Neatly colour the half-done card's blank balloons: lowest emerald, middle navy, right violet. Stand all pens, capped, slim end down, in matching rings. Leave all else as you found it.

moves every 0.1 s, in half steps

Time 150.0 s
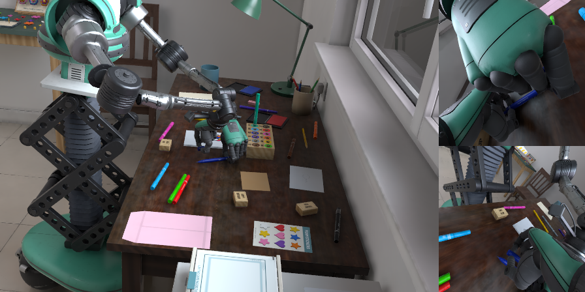C527 R501686609500600500460500591001t518535606i519558607m506545563r490543556l478541551e446615547 L523698617500600500460500592000t518462604i519442606m506457570r490459562l478460556e467638707

Lt504478486m500500497r500500497l501499498
Lm500500497l501499498
Lm500500497r500500497l500500498
Li505523483m500500497l500500498
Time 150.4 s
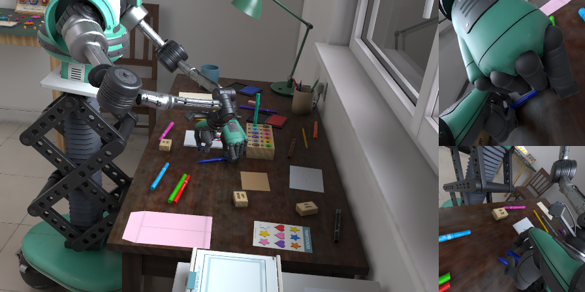C527 R501686609500600500460500591001t518535606i519558607m506545563r490543556l478541551e446615547 L523698617500600500460500592000t518461604i519442607m506457566r490459559l479459554e467638707

Rt501508497i501492496
R490502497t501506497i501493496 Lm500499498r499499498l500499498
R479504491t501506498i501494497
R467508484t501505498
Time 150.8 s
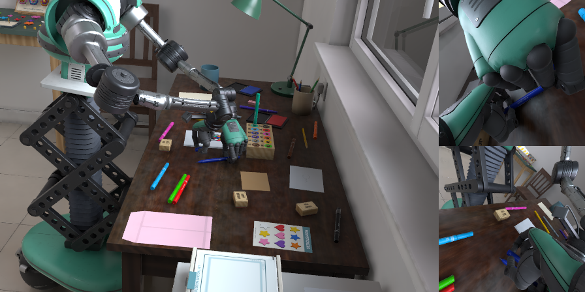C527 R499686609500600500460500591002t518535606i518558607m506545563r490543556l478541551e445614546 L523698617500600500460500592000t518461604i519442607m506456564r490459557l478459552e467638707

R462512481i501495497 Lm500499499r500498499
R460520482
R462526485t500505498i501495498
R470532489
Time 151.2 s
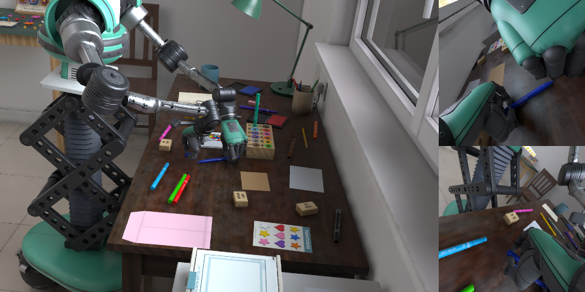C527 R491691605501600500460500592002t518535607i519558607m506545563r490543556l478541551e439614542 L523698617500600500460500592000t518461604i519442607m506455563r490457556l478458551e467638707

R483536493
R493534497
R498526501
R500514500i501496498
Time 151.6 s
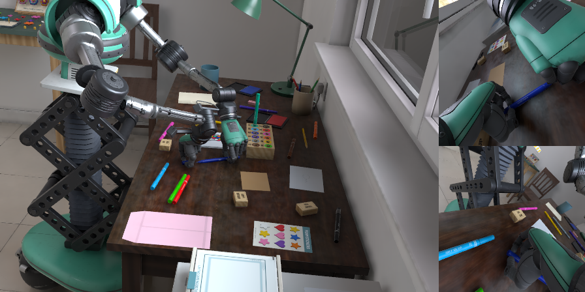C527 R489697604500600500460500591002t518535607i519558607m506545563r490543556l478541551e438616543 L523698617500600500460500592000t518461604i519442607m506455563r490457556l478458551e467638707

hold
Rt501504498
hold
hold
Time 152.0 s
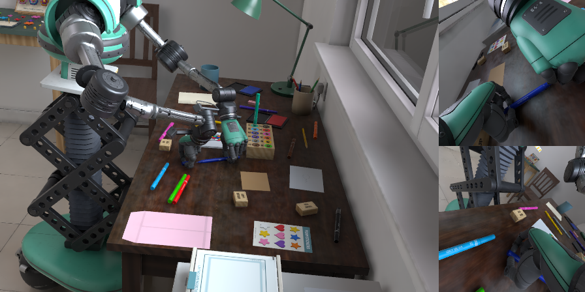C527 R489697604500600500460500591002t518535607i519558607m506545563r490543556l478541551e438616543 L523698617500600500460500592000t518461604i519442607m506455563r490457556l478458551e467638707

R500500500
R500502500
R500504500
R500504500
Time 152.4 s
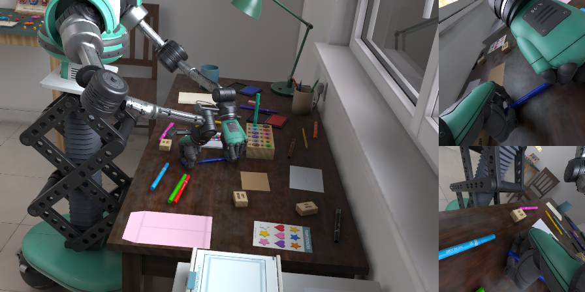C527 R490698604500600500460500592002t518535606i519558607m506545563r490543556l478541551e438616543 L523698617500600500460500592000t518461604i519442607m506455563r490457556l478458551e467638707

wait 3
R502502499t501507497i501493497 Lt504480487i506523482
R504502499t501509496i501492496
R511502502
R515502504i501492496
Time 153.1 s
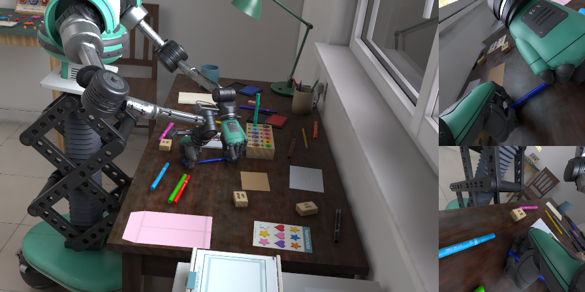C527 R490698604500600500460500592001t519535606i519558607m506545563r490543556l478541551e439616543 L523698617500600500460500592000t518461604i518442606m506455563r490457556l478458551e467638707

R520500508
R524500510
R528500512
R527502513
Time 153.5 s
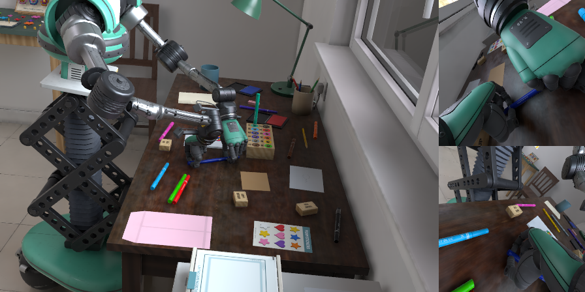C527 R495698606500600500460500591001t519535606i519558607m506545563r490543556l478541551e442618546 L523698617500600500460500592000t518461604i518442606m506455563r490457556l478458551e467638707

R524502510
R520500508
R516500506500500500500
R512502506
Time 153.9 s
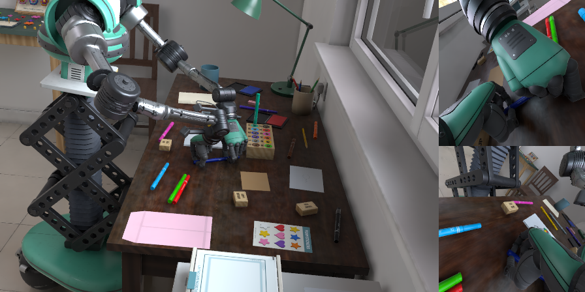C527 R499698607500600500460500591001t519535606i519558606m506545563r490543556l478541551e445619548 L523698617500600500460500592000t518461604i518442606m506455563r490457556l478458551e467638707

R507502503
hold
hold
R504500502t500516492i503486492m500499501r500500501
Rt502524484i505479485
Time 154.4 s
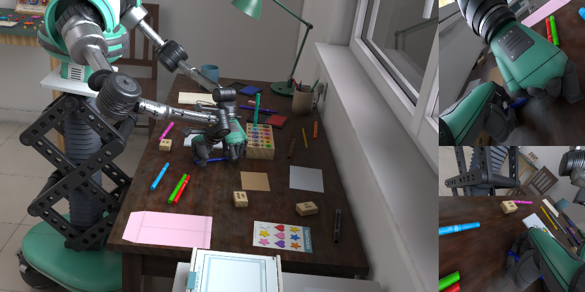C527 R499698608500600500460500591001t519535606i519558606m506545563r490543556l478541551e446619549 L523698618500600500460500592000t518461604i518442606m506455563r490457556l478458551e467638707

R508500504t502526482i505477483
R511500505
R513500505t502524484m500501499r499501499
R513500505i505476482
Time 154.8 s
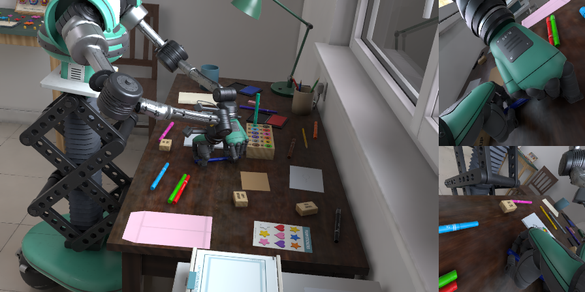C527 R500698608500600500459500591000t519537604i519558606m506544564r490543556l478541551e446620549 L524698618500600500460500592000t517461604i518442607m506455563r490457556l478458551e467638707

R516500506 L495500496500502500500t504480489i506523481
R516500506
R516500506
R516500506
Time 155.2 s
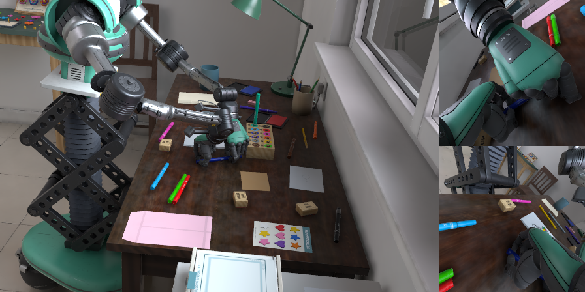C527 R501698609499600500459500591000t520537605i519558606m506545563r490543556l478541551e447620550 L525698618500600500460500592000t517461604i518442607m506455563r490457556l478458551e467638707

R518500504
R518500504t502524483i505477483
hold
hold
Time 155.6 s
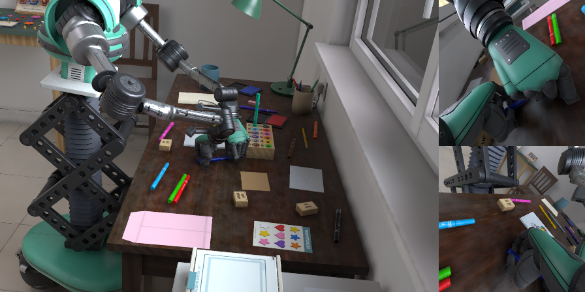C527 R502698609499600500459499591000t521538604i519558606m506545563r489543556l478541551e448620551 L525698619500600500460500592000t516461604i518442607m506455563r490457556l478458551e468638707

hold
R515500504
R519500506
R522500507 Lt505478485i505522484
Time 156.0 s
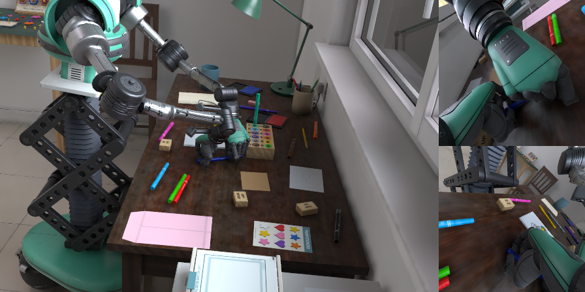C527 R503698609500600500459500591000t522538604i519558606m506545563r489543556l478541551e448621551 L525698618500600500460500592000t515461604i518442606m506455563r490457556l478458551e468638707

R519500506
hold
hold
hold
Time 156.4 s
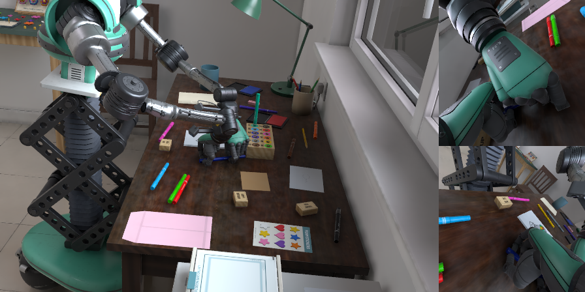C527 R505698610500600500459500591000t522538604i518558606m506545563r489543556l478541551e450621552 L524698618500600500460500592000t515461604i519441607m506455563r490457556l478458551e467638707

R495500496
R483500493
R476502490
R476502490t500518489i504481488 Lt505484489i504518488
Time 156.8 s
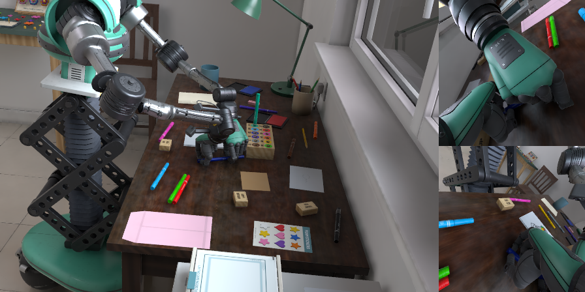C527 R502698609500600500459500591000t521538604i518558607m506545563r489543556l478541551e447620550 L523698617500600500461500592000t516461604i519441607m506455563r490457556l478458551e467638707

R483502493t500506497i501492497 Lt501494497i501507497
Rt501499500i500499500 Lt499500500i500500501
Rt501499500i500501499 Lt499501500i500499500
Rt501499500i500501499 Lt500501500i500498500
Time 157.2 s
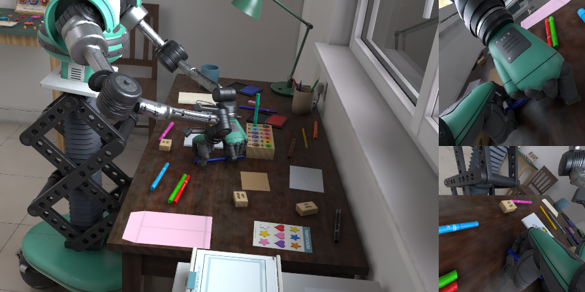C527 R500698608500600500460500592002t522536605i518559607m506545563r489543556l478541551e446620549 L523698617500600500461500592000t515463605i518440608m506455563r490457556l478458551e467638707

Rt500499500i500502499 L500502500t501502501i500498499
Rt499495500i499505500m500499502r500499501l500499501 Lt501505500i500495500m500501502r500501501l500501501
Rt497491502i499509501m500499505r500500503l500499504 Lt502510501i499492500m500501505r500501502l500501504
Rt496491502i499509501m500500506r500499504l500499503 Lt501509501i498491501m500502507r500502506l500501503
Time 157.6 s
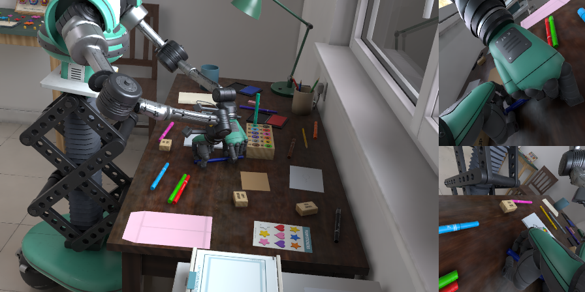C527 R500698608500600500460500591008t521531605i518564606m506544565r490543557l478541552e446620549 L523698617500600500461500592007t516468605i518436607m506456565r490458557l478459552e467638707

Rt497495501i499508501m500500506r501497505l501499506 Li498492501m500501507r500501504l501501506
Rt497498501i499505502m500500506r500498506 Lt501501501m500500506r500503504
Rm500499505r500500504l501499504 Lr500502503l501501504
Rt499503499i500498500r500500503 Li499498501m500500503r500501503l500500502
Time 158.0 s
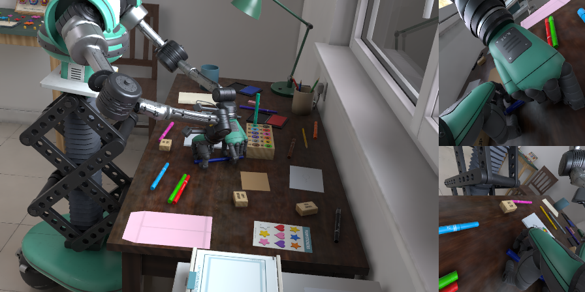C527 R500698608500600500460500591016t517526606i517570607m506544572r490541564l479539558e446620549 L523698617500600500461500592015t517474606i517430607m506457573r490461562l479461558e467638707

Rt500508497i501492498m500499499r500500499l500500499 Li499499501l500500501
Rt501513495i502488495m500500497r500500497l501500497 Li499500502m500500501l500500501
Ri502490496m500500497 Lr500499502
Rt500493503i499504503m500500502r500500502l500500502 Li500501502
